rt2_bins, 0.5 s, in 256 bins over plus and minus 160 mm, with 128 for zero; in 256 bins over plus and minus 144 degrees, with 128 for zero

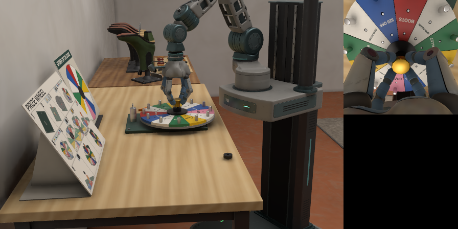R 324 -148 98, 0 0 -100, -92 -38 0, 34, tips 0 -26 157, 27 0 157, 0 27 157, -27 0 157. Base. Camera 1230 1216 552, -52 -80 -30, -83 55 -3

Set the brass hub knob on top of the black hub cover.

0 128 129 128 128 128 160 187 128 122 129 135 128 129 128 134 129 123 128 129 128 128 128
